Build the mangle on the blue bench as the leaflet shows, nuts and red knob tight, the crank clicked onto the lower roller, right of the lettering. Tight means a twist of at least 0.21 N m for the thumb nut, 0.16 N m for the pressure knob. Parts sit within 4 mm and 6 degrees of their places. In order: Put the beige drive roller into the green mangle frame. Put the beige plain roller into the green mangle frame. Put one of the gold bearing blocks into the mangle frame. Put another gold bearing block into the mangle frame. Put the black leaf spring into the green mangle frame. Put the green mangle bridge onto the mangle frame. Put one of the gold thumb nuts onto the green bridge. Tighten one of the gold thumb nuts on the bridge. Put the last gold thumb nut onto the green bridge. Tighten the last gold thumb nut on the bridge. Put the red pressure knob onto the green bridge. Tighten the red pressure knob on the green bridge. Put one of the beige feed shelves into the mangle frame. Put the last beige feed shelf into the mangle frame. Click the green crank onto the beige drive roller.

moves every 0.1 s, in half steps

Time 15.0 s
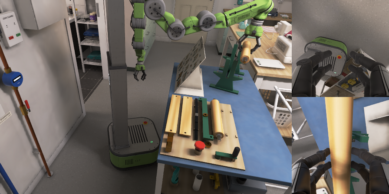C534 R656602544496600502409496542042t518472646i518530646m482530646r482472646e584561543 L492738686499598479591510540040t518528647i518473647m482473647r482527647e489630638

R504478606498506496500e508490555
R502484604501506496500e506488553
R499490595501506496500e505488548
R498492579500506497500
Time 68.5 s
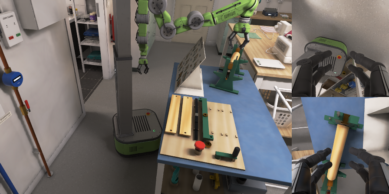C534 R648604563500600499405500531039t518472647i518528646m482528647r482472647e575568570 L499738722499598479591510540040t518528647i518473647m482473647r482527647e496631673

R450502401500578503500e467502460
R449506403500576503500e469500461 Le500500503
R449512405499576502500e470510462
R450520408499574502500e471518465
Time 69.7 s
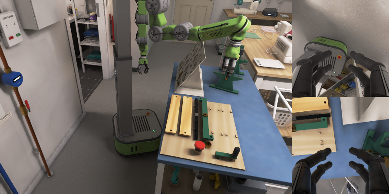C534 R617622506499600501534500594039t518472647i518528646m482528647r482472647e557580548 L499738721499598479591510540040t518528647i518473647m482473647r482527647e496632672

R446540418500572500500
R444540419500570500500
R443540418498570499500
R442540420497570500500
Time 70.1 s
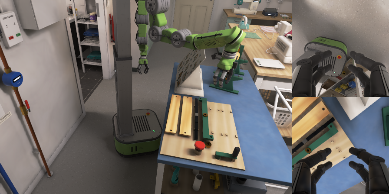C534 R607629490499600501572499570039t518472647i518528646m482528647r482472647e553588540 L499738721499598479591510540040t518528647i518473647m482473647r482527647e496632672

R442540420497570500500
R442538420497570500500
R442538420498570499500
R444538424498568499500e482512463
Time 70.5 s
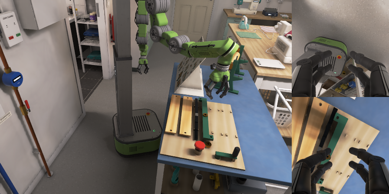C534 R594639471500600501598500519039t518472647i518528646m482528647r482472647e550593531 L499738721499598479591510540040t518528647i518473647m482473647r482527647e496632672

R450534433497560500500e485508465 Le500498500
R461524448497546500500
R473516466497532500500
R482508480498520499500
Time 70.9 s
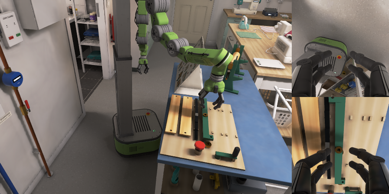C534 R586645460499600501599501486039t518472647i518528646m482528647r482472647e548594525 L499737721499598480591510540040t518528647i518473647m482473647r482527647e496632672

hold
R498498499498502499500
hold
hold
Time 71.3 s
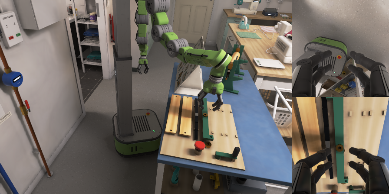C534 R585646458500600500598500479039t518472647i518528646m482528647r482472647e547595524 L499738721499598479591510540040t518528647i518473647m482473647r482527647e496632672

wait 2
R499498504
hold
R499496504
hold
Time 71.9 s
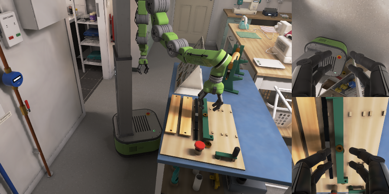C534 R585646458500600500598500479039t518472647i518528646m482528647r482472647e547595524 L499738721499598479591510540040t518528647i518473647m482473647r482527647e496632672

R498498503
hold
R498510503
R497528505
